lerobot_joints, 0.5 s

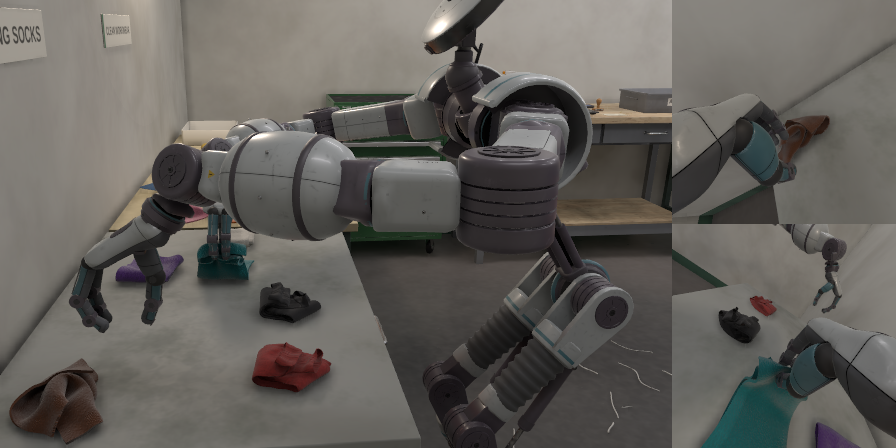R joints 102 52 -80 103 117 -50 -54, 676 -85 885, 0 25 -97, 2 97 25, 1, tips 23 49 152, 30 71 154, 5 70 153. L joints 123 68 -94 101 67 -59 41, 798 405 962, -1 0 -100, -100 -1 1, 45, tips 21 -25 153, 30 -90 155, 5 -90 154. Torso joints 393. Base. Camera 586 1332 1394, -12 -95 -30, -99 12 1
{"right_j1.pos": 101.9, "right_j2.pos": 52.4, "right_j3.pos": -80.3, "right_j4.pos": 103.4, "right_j5.pos": 117.0, "right_j6.pos": -50.5, "right_j7.pos": -53.5, "right_grip.pos": 1, "right_thumb_x.pos": 22.9, "right_thumb_y.pos": 48.9, "right_thumb_z.pos": 151.7, "right_index_x.pos": 30.4, "right_index_y.pos": 71.0, "right_index_z.pos": 154.0, "right_middle_x.pos": 5.2, "right_middle_y.pos": 70.0, "right_middle_z.pos": 153.2, "left_j1.pos": 122.7, "left_j2.pos": 67.5, "left_j3.pos": -94.0, "left_j4.pos": 101.2, "left_j5.pos": 67.4, "left_j6.pos": -58.6, "left_j7.pos": 40.9, "left_grip.pos": 38, "left_thumb_x.pos": 21.2, "left_thumb_y.pos": -25.0, "left_thumb_z.pos": 152.9, "left_index_x.pos": 30.2, "left_index_y.pos": -90.5, "left_index_z.pos": 154.7, "left_middle_x.pos": 5.4, "left_middle_y.pos": -90.5, "left_middle_z.pos": 154.1, "t1.pos": 392.8, "forward.pos": 0.0, "left.pos": 0.0, "turn_left.pos": 0.0}

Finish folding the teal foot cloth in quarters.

{"right_j1.pos": 91.4, "right_j2.pos": 56.9, "right_j3.pos": -72.3, "right_j4.pos": 101.1, "right_j5.pos": 132.6, "right_j6.pos": -47.5, "right_j7.pos": -70.7, "right_grip.pos": 0, "right_thumb_x.pos": 23.7, "right_thumb_y.pos": 68.6, "right_thumb_z.pos": 143.8, "right_index_x.pos": 29.5, "right_index_y.pos": 56.4, "right_index_z.pos": 148.0, "right_middle_x.pos": 5.8, "right_middle_y.pos": 63.8, "right_middle_z.pos": 150.5, "left_j1.pos": 122.8, "left_j2.pos": 67.6, "left_j3.pos": -93.9, "left_j4.pos": 101.2, "left_j5.pos": 67.4, "left_j6.pos": -58.7, "left_j7.pos": 40.8, "left_grip.pos": 38, "left_thumb_x.pos": 21.5, "left_thumb_y.pos": -25.4, "left_thumb_z.pos": 152.9, "left_index_x.pos": 30.2, "left_index_y.pos": -90.5, "left_index_z.pos": 154.7, "left_middle_x.pos": 5.4, "left_middle_y.pos": -90.5, "left_middle_z.pos": 154.1, "t1.pos": 391.7, "forward.pos": 0.0, "left.pos": 0.1, "turn_left.pos": 0.0}
